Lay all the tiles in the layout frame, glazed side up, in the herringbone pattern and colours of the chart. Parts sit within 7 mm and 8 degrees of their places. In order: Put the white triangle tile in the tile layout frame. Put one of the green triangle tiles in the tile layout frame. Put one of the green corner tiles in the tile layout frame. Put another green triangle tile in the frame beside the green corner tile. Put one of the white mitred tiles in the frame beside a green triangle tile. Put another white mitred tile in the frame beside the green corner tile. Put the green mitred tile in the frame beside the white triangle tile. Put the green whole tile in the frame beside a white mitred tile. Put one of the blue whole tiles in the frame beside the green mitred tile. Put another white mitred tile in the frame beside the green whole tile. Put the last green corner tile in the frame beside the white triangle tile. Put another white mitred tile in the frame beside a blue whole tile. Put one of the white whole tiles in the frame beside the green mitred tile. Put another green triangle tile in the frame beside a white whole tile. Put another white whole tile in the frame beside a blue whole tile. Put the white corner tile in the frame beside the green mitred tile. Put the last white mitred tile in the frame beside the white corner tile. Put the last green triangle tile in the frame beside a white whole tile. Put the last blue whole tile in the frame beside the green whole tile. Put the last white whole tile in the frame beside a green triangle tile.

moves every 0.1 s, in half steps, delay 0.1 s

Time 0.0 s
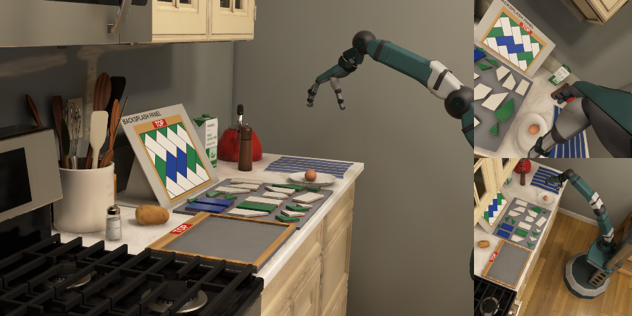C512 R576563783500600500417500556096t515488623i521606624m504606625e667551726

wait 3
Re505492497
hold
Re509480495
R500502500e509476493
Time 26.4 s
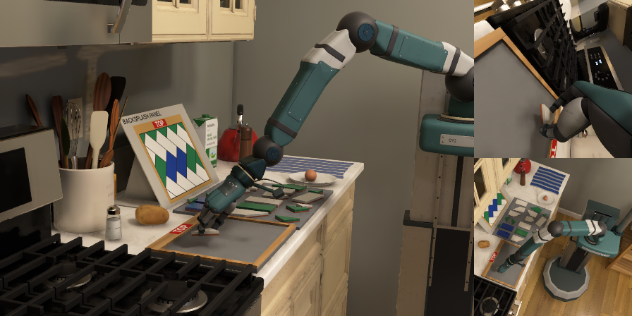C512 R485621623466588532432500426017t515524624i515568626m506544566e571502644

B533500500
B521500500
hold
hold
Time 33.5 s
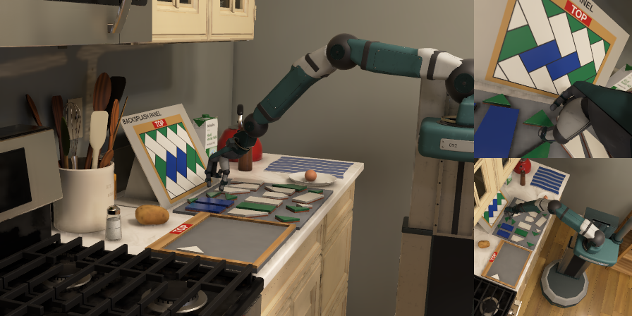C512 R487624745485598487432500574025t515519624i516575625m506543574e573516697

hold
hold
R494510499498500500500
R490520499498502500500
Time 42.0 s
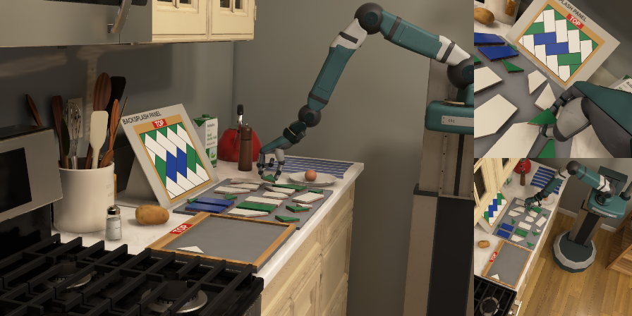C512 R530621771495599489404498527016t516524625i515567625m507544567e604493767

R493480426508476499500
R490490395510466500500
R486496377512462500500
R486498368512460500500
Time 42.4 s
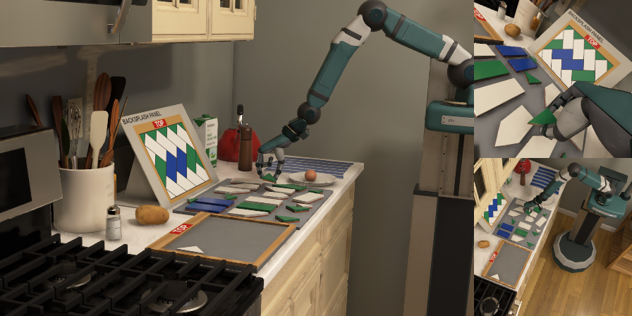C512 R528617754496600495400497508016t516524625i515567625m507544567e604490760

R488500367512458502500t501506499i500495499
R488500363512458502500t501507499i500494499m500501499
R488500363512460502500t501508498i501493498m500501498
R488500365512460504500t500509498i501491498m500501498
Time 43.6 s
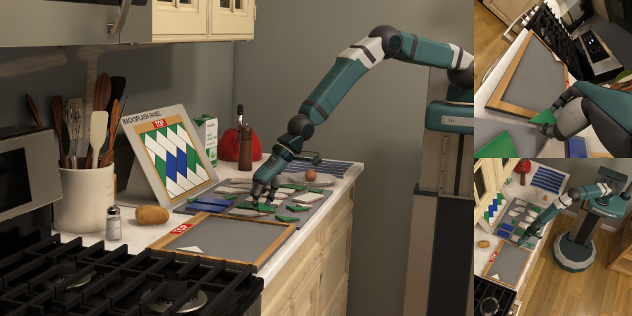C512 R520620675485597516428500431015t516526625i515567626m507545563e606509721

R499504464
R500500486500498502500t500507498i501492498
R502500498t499504499i500495499m500500501
Rm500500502
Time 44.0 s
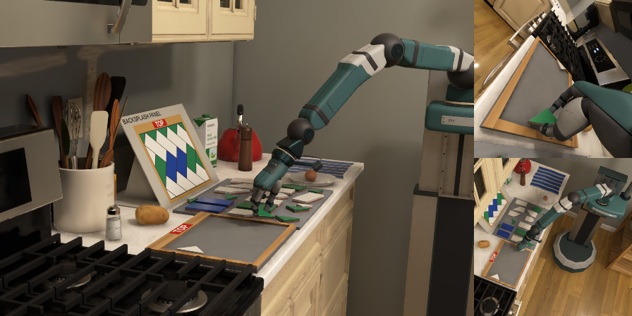C512 R519621668482597517432500427016t516525624i515567626m507545563e606515717

Rt500505499m500500503
R500500500500500500500
hold
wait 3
R500506502
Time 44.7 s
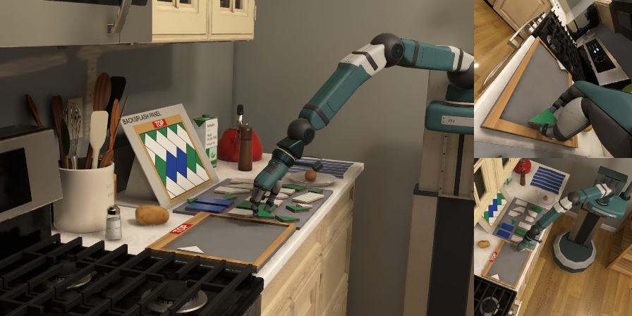C512 R519621668482597517432500427016t515525624i515567626m507545566e606515717

R501512506502498502500
R501516504
R500516502
R500512500
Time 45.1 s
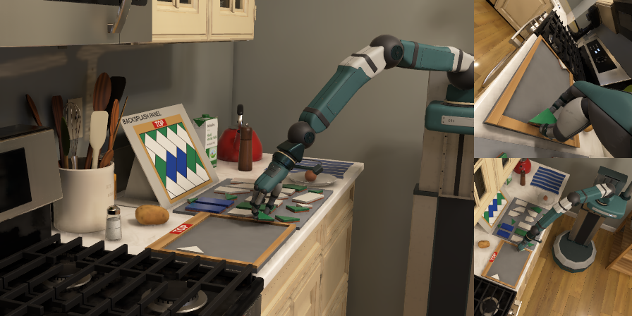C512 R519624669481597517433500426016t515525624i515567626m507545566e606516717

R500508500
R498508502
R497512504t499505499i501495499m500499501
Rt500503500i501496499
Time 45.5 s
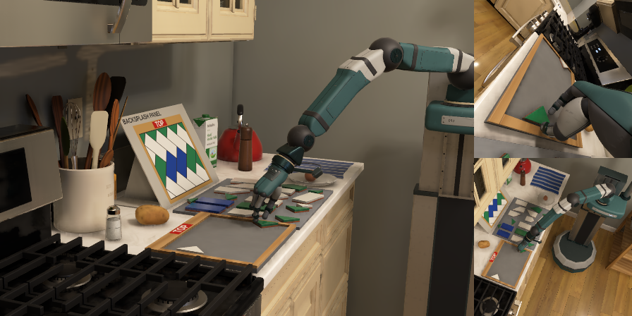C512 R519626669481597517433500426010t516529624i515563625m507544566e606518717

Rt500504500i501496499
R500500500t500497501i500498501m499500508
Rt500498501i499503501
Rt500501500i499501500m500500503
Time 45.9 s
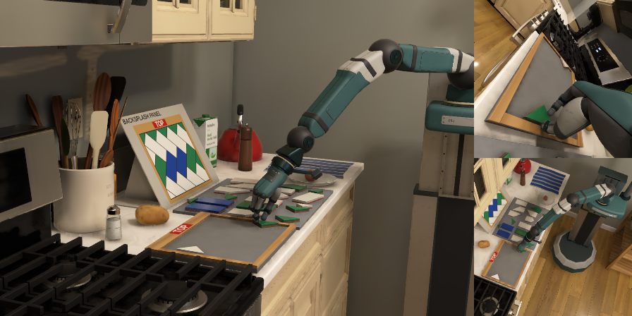C512 R519626669481597517433500426007t515530624i516560625m506543571e606519717

Rt500499500i500504500m500500501
Rt500495500i500508500m500500501
Rt500492500i500511500
Rt500492500
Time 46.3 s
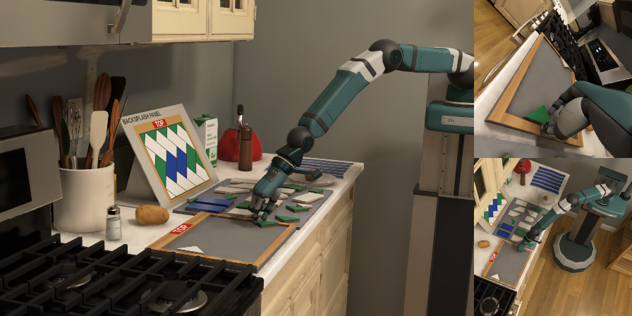C512 R519626669481597517433500426013t515527624i516566625m506543574e606519717

Rt500493500
Rt500495500
hold
Rt501497500
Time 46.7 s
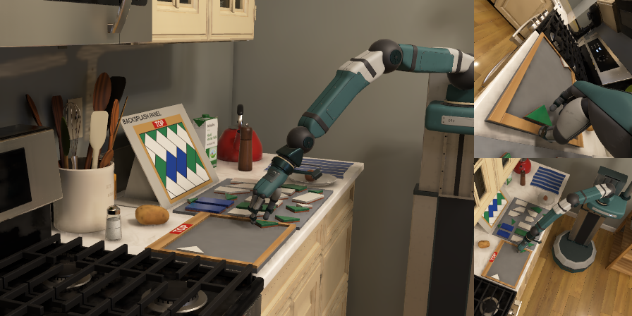C512 R519627669481597517433500426023t515520624i516572625m506543574e605519717

Rt501498500
hold
Rt501500501
hold
R500498500t501493500i500508500
R500492500t500489500i499510501
R500484500t500491500
R502480500500500498500t500498500i500503500
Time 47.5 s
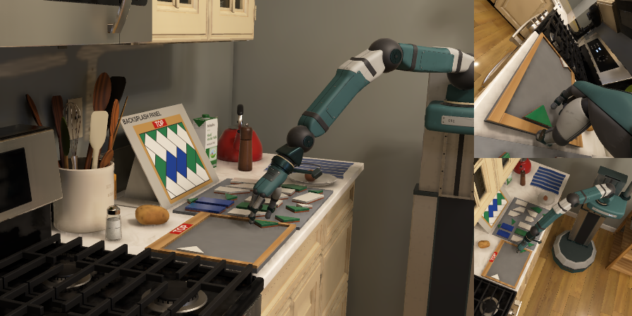C512 R519625669481597517433500426036t515511625i515581626m506543574e606519717

R506482499499504494500t500501500
R519484495499512480500
R532484491499520467500
R538490488502526462500
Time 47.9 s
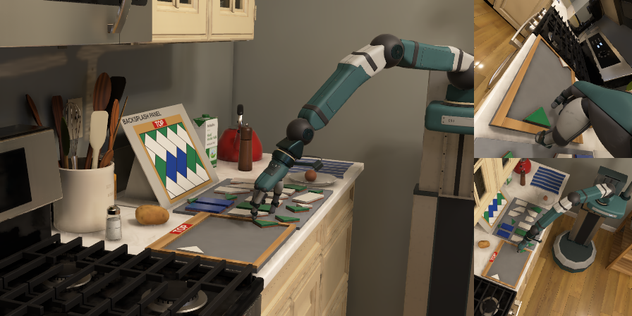C512 R522622669491598518429506430037t515511625i515582625m506543574e606516717

R538500488502526462500
R532508491503522470500
R521510495503516480500
R512506498501508490500
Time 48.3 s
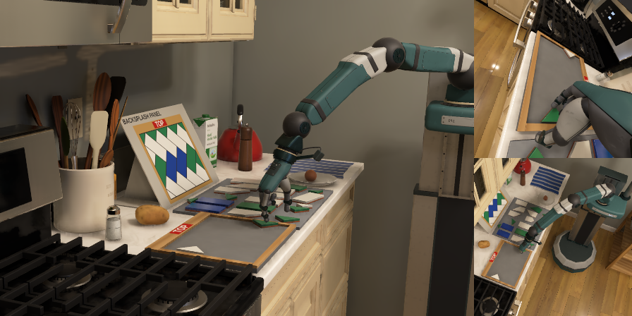C512 R530622667518597518421525443037t515511625i515582625m506543574e607518715

hold
hold
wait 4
R500508500
R500514500
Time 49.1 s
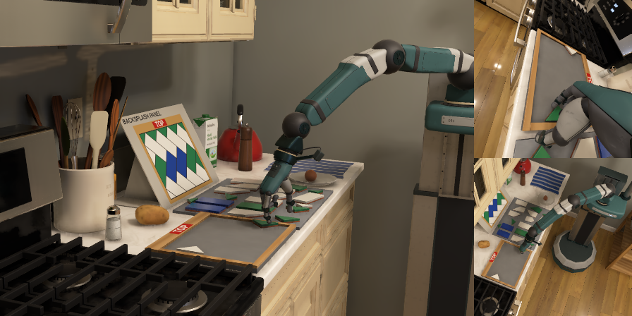C512 R531622666521596518421527445037t515511625i515582625m506543574e607519715

R502518500500500498500
R500516500
R500512500
hold
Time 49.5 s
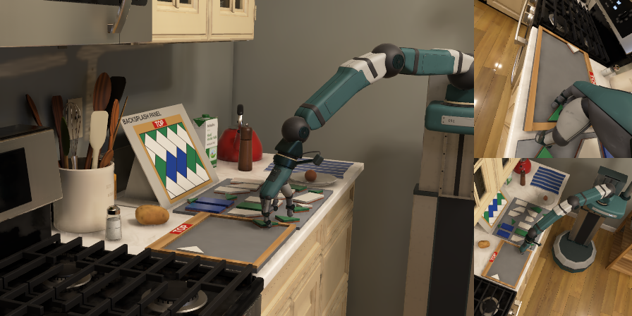C512 R531626666521596518421528445037t515511625i515582625m506543574e607523714

R499506504500500500500i500501500
R497506506
R495506509
R492506511i499502500
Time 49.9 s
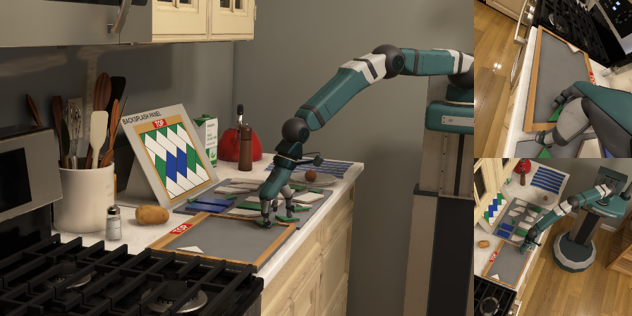C512 R531626666520596518421527445037t515511625i516581625m506543574e606523715

R492506511
R493506509i499504501
R495504507
Ri498505500
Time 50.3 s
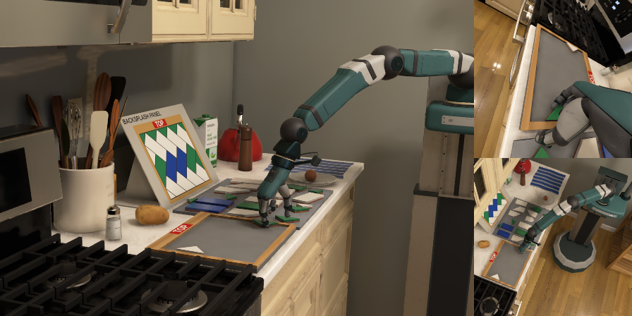C512 R530626667520596518421527445036t515511625i516580625m506543574e606524715

R499502504i498506500
R500498502
R500486502i499506500
R500478502
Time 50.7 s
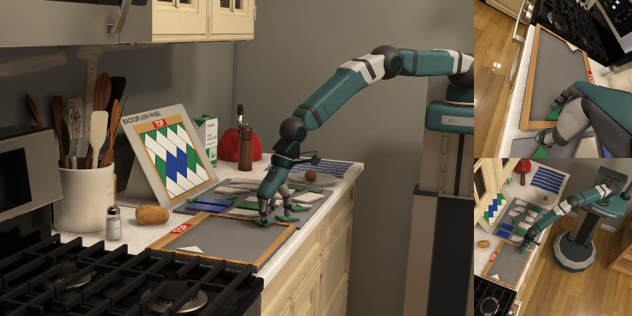C512 R530626668521596519421528445038t515511625i514584626m506543574e606523715

R500482502500500500500i501499500
Ri501497500
hold
Ri500498500
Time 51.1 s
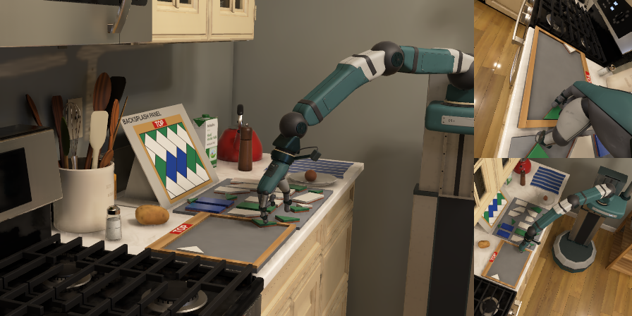C512 R530623668521596519421528446038t515511625i515584626m506543574e606521716

hold
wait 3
R500494500t500499500i500501500
R502490500
R506494499
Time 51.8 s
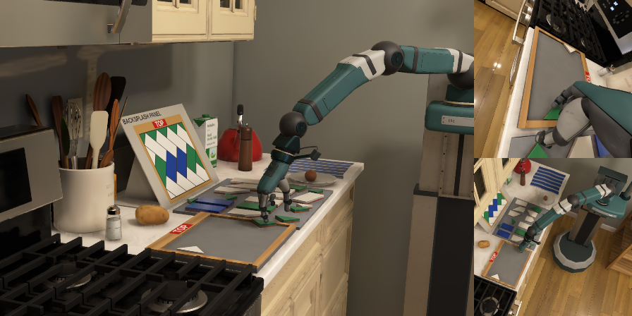C512 R530622668521596519421528446038t515510625i515583626m506543574e606520716

R510500498
R507502497500502500500
hold
hold
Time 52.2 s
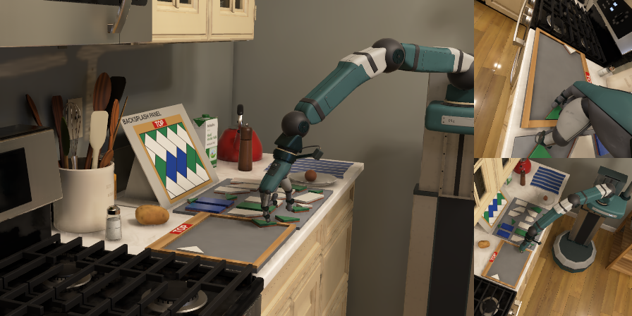C512 R531622668521596518421528446039t515510625i515583626m506543574e607518715

R500500502500500500500
hold
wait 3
R502506500
R502514500
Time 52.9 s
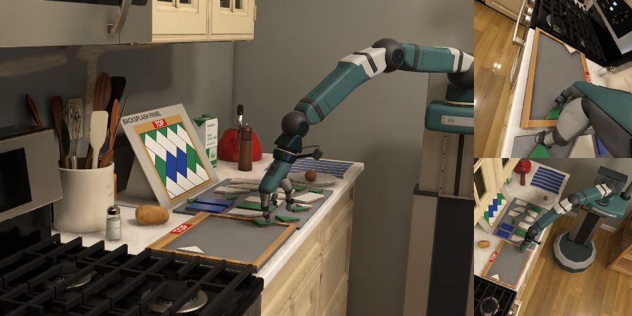C512 R531622668521596518421528446039t515510625i515583626m506543574e607519715

R500518500
R500516500
R502514500
R500508500
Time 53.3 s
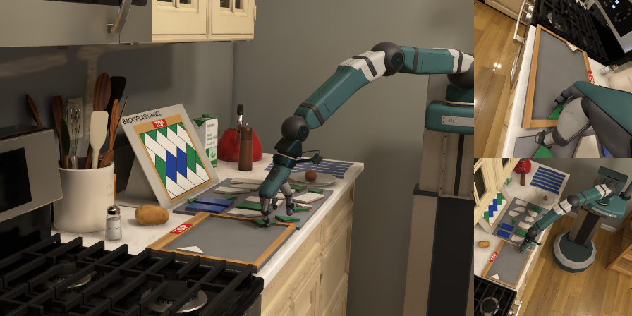C512 R531625668521596518421528446039t515510625i515583626m506543574e606521715

R498502502
R497502506
R495502507
R495502509
